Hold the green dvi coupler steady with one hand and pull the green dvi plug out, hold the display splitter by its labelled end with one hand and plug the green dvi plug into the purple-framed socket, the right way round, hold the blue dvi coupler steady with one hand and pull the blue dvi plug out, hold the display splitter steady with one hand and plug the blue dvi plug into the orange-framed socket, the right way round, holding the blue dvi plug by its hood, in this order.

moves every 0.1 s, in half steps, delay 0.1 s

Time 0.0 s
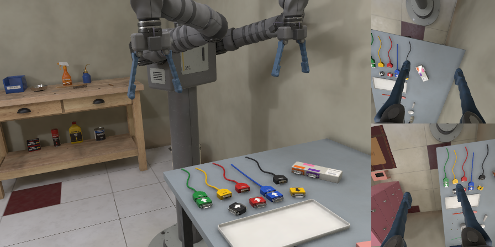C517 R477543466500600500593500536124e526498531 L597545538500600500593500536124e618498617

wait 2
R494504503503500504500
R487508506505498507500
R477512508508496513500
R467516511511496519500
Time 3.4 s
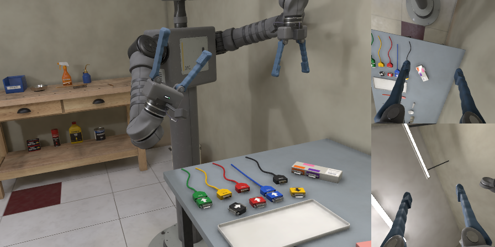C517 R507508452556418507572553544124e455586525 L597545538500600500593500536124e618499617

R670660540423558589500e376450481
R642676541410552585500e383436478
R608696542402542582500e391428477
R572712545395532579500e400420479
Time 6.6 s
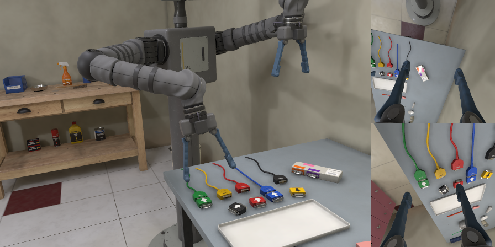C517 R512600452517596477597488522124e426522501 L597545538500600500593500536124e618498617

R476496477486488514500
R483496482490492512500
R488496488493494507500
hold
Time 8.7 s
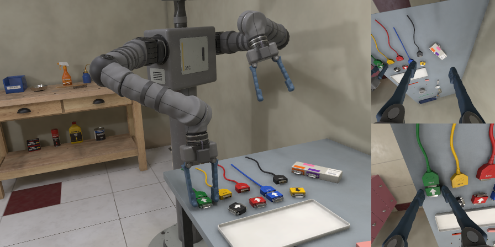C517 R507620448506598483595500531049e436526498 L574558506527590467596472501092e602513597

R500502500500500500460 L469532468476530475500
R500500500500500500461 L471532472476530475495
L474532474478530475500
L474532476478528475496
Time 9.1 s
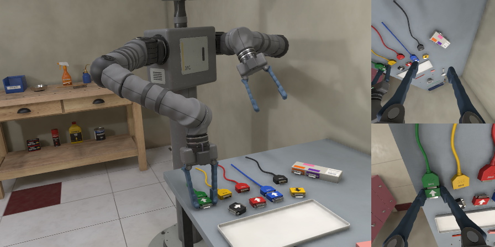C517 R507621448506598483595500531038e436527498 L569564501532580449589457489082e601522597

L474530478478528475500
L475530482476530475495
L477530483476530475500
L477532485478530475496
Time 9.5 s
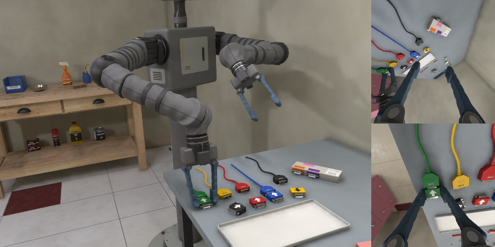C517 R507621448506598483595500531038e436527498 L564569497533566433578441480073e602530598

L477532485478530475500
R500498500 L477530485478530475495
R500484500 L478530487478530475500
R500466500 L478530487478530475496
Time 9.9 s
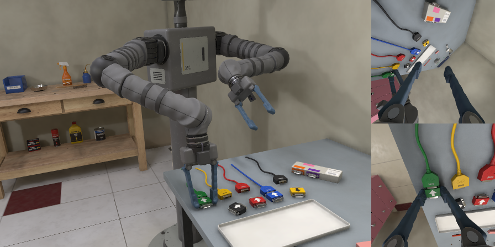C517 R507621448506598483595500531038e436527498 L560575494529551419563426476064e604536601

R509444503 L478530487478530475500
R522432509 L476532488478530477495
R548432521502496502500 L478532487476530477500e508514511
R572442531502494502500 L478530487476530475496e505512509
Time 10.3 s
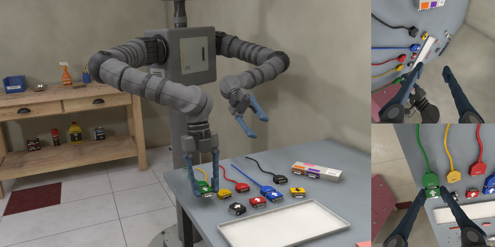C517 R509611448506598483595500531038e435524498 L556581491519535408546414477056e605541604

R587452539500492502500 L478530487478530475500
R591456540500494500500 L478530487478530475495
R592458542500494500500 L476530490478530475500
R589460541502494500500 L476532490478530475495
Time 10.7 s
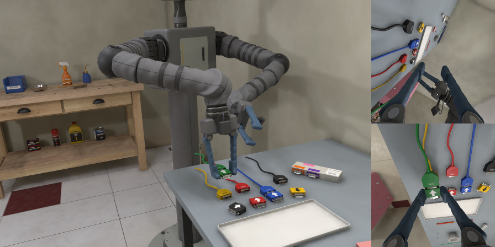C517 R525601456506598483594500535038e443520497 L552586489506519402527405483047e606543605

R574468533500494500500 L476530490478530475500
R554474524500496500500 L476530490478530475496e490518498
R532486513 L476530490480530477500
R517492507502498500500 L478526491482526478500
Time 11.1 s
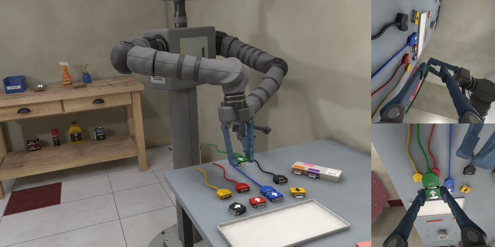C517 R537596462507598483592500538038e454517496 L547592487490506401509401493038e604548605

L483518495488518486500
L490510498493510491500
hold
hold
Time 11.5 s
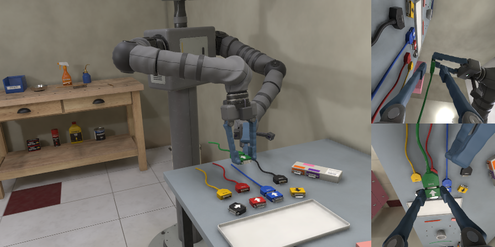C517 R539595462507599484592500539038e455517496 L545595486480500402500400500038e602550605

hold
L489500483
L477500467
L464500449500502502500e450502463
L459498442
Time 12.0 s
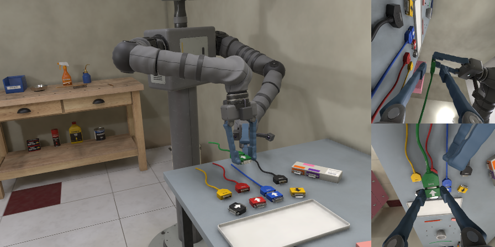C517 R539595462507599484592500539038e455517496 L543595483479500402500400500038e600551603

L459498444
L464498453
L479500471
hold
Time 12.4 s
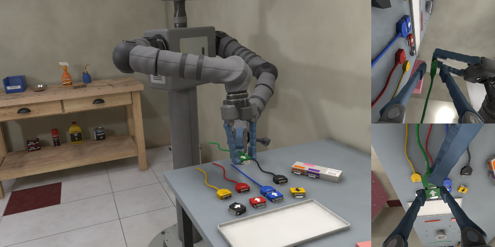C517 R539595462507599484592500539038e455517496 L536595473478500402501400500038e589552596

hold
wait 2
L500500500500500500462
hold
hold
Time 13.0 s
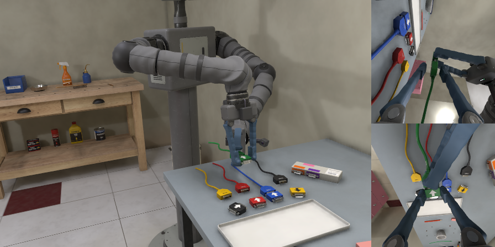C517 R539595462507598484592500539038e455517496 L535595471478500402501400500038e588552595

L500500500
hold
hold
hold
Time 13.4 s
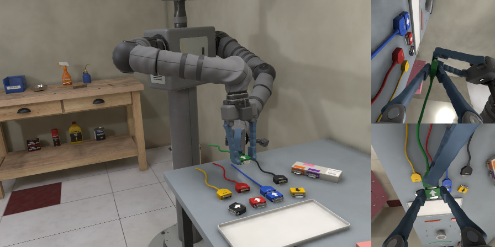C517 R539595462507598484592500539038e455517496 L534595471478500402501400500014e587552595

L497500509
L495500517
L490500526
R501498494498500498500 L487500530
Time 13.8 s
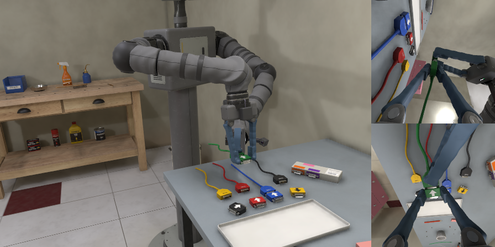C517 R539595463506599485592500539038e456517496 L534595472479500402500400500014e588552595

L485500531e515498508
L485502531
L493500519
L495500509
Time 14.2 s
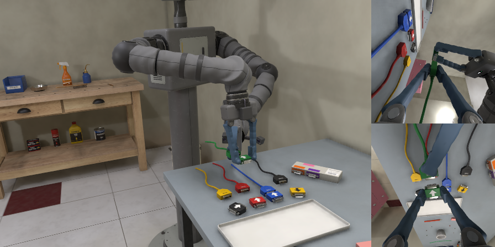C517 R539595462507598484592500539038e455517496 L532595477479500402501400500013e591552597

hold
L498500502
hold
hold
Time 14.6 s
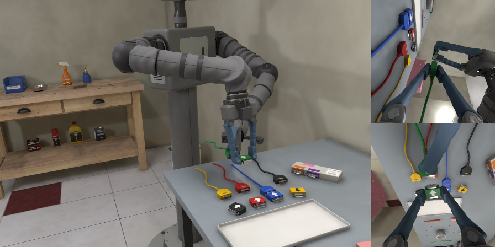C517 R539595462507598484592500539038e455517496 L532595478478500402501400500013e591552597

hold
R481510493500502500500 L510502515500486500500
R461522482500504500500 L523506531500472500500
R435536472500504500500 L533510543500462500500
R422544466500506500500 L537512545500458500500e496552527
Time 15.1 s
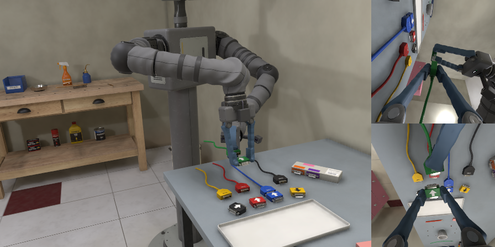C517 R536597461507598484592500538038e453517496 L533595480485500401501400500013e592555599

R413550461500506500500 L538510547500456500500
R409552460500508500500 L538510547500456500500
R409552460500508500500 L538512549500456500500
R413552461498506500500 L538512549498456498500
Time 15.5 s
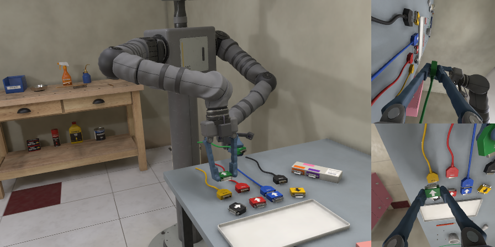C517 R521605454506598484594500535038e442521497 L540597489511501401501400499013e591564604

R433554470498504500500 L536512551498456498500e456566529
R457554482 L536510551498456500500e451562526
R478548491500502500500 L536510549500456500500
R491540497 L533510545500460500500
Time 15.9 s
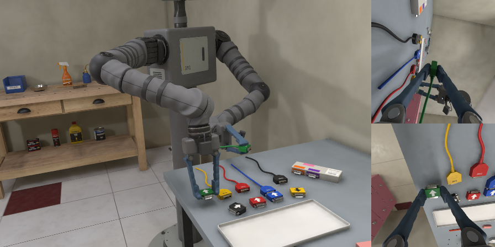C517 R508615448506598483595500532038e435525498 L547599498537501407501400499013e585576610

R500524500 L523506531500472498500
R500512500500500500510
hold
R500500500
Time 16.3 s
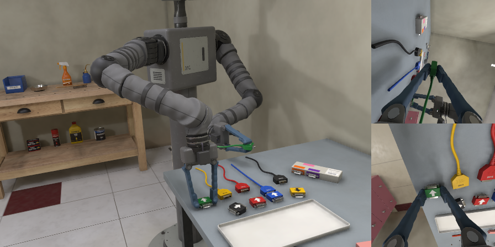C517 R507621448506598483595500531038e436527498 L551601504554501416500400499013e578583613

hold
hold
hold
hold
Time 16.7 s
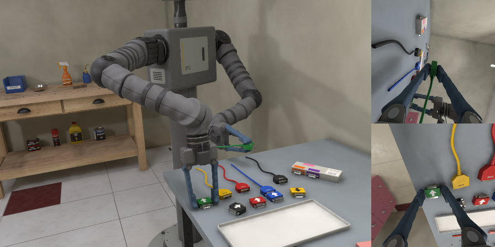C517 R507621448506598483595500531048e436527498 L551601504554500416500400499013e577584613

hold
R500480500
R504460501500500500503
R525442506498496498503
R553442514498492498505
R587458523496486499500
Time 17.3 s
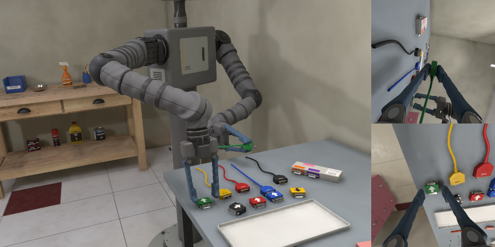C517 R508615448506598483595500532048e435525498 L551601504554500416500400499013e577583613

R608480530496484499507
R619494534493482497500
R621498534493482495503
R623500533495480495500
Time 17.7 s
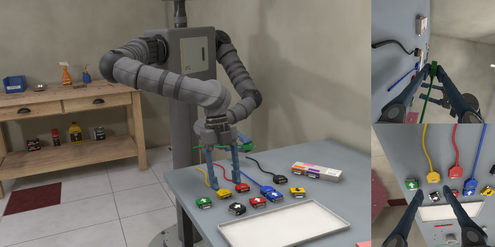C517 R526609453509598481591499541055e446524496 L551601504554500416500400500013e577584613

R623500533495480495500
R623500533493480495500
R621498534493482495505
R623498533493482495500
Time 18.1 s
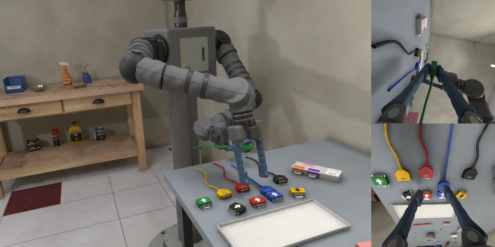C517 R548609459514597479586499552058e461525496 L551601504554500416500400500013e577584613

R623498533493480495503
R623500533493480495500
R621500534493480497503
R623500533493482495500
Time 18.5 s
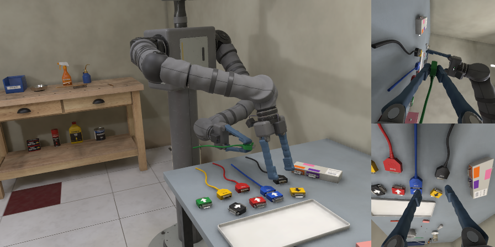C517 R571609466520595477579499562066e479527499 L551601504554500416500400500013e577584613

R623498533493482495500
R621498534493482495500
R621498534493480495504
R610498531495482495500
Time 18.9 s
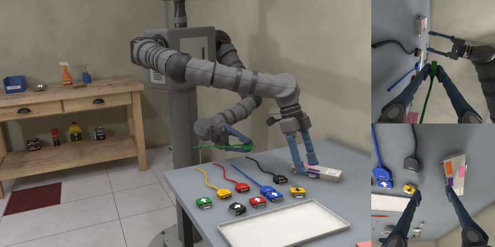C517 R593609472524594477571499571069e498529506 L551601504554500416500400500013e577584613

R593498526495486497500
R559500515495492497500
R530500508
R508500501498498498500
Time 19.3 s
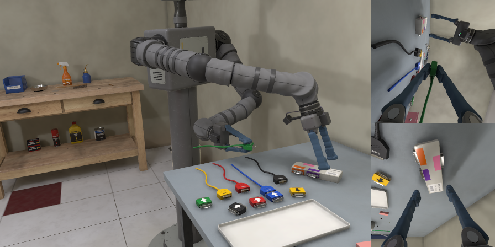C517 R611609477528593477564500577073e514531517 L551601504554500416500400500013e577584613

R504500499
hold
hold
hold
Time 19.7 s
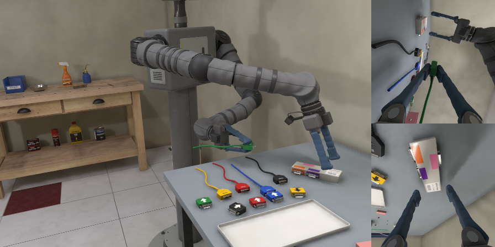C517 R612609478529593476563500578073e515531517 L551601504554500416500400499013e577583613

R500512500
R500526500
R500540500
R502544500
R502544500
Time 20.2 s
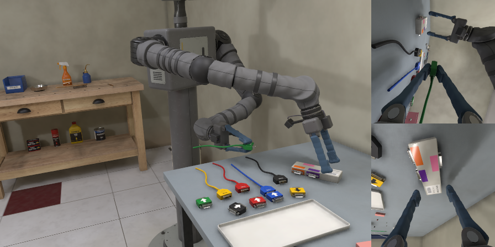C517 R612613477529593476563500578073e516534518 L551601504554500416500400499013e577583613

R502536500
R500524500
R500510500
hold
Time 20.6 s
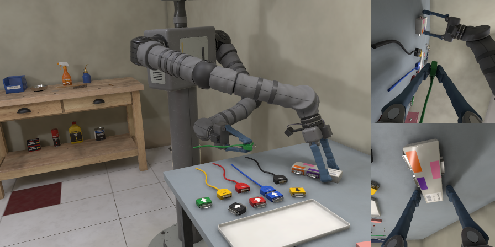C517 R612620477529593476563500578073e517538521 L551601504554500416500400499013e577583613

hold
R500500500500500500460
R500500500500500500460
R500500500500500500460
R500500500500500500460
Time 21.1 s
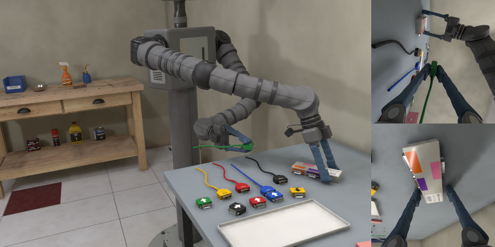C517 R612620477529593476563500578070e517538521 L551601504554500416500400499013e577583613

R500500500500500500460
R500500500500500500490
R497490505500504500490
R491472509500510500490
R482462515500522500500
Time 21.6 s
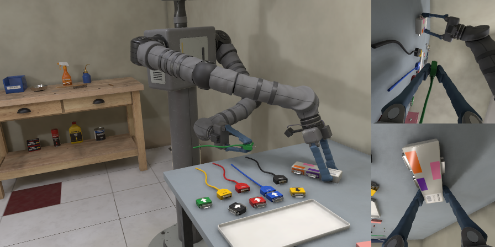C517 R612620478529593476563500577051e517538521 L551601504554500416500400499013e577583613

R473466524500532500500
R466478532502540500500
R463488534502544500500
R463494534502546502500
